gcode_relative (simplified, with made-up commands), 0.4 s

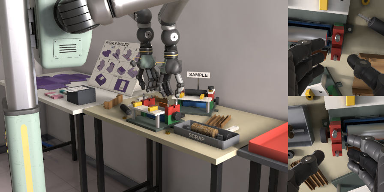R 483 -70 140, 2 -4 -100, -30 95 -4, 34, tips 0 -27 145, 23 25 146, 0 25 147, -23 25 147. L 434 76 142, 1 -5 -100, -34 94 -5, 34, tips 0 27 145, 23 -25 147, 0 -25 146, -23 -25 146. Base. Camera -175 -1300 485, 38 89 -25, 92 -40 -1

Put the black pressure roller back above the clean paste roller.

T1 G91 G1 X16.2 Y-14.0 Z5.3 A0.0 B0.1 C5.0 S44.8
T1 M100 (thumb) 0.0 -7.1 -0.1
T1 M100 (index) 0.0 6.9 0.1
T1 M100 (middle) 0.0 6.9 0.0
T1 M100 (ring) 0.0 6.9 0.1
T2 G91 G1 X-8.3 Y15.3 Z4.3 A0.1 B-0.4 C-7.5 S41.6
T2 M100 (thumb) 0.0 3.2 -0.3
T2 M100 (index) 0.0 -3.2 0.1
T2 M100 (middle) 0.0 -3.9 0.1
T2 M100 (ring) 0.0 -3.9 0.1
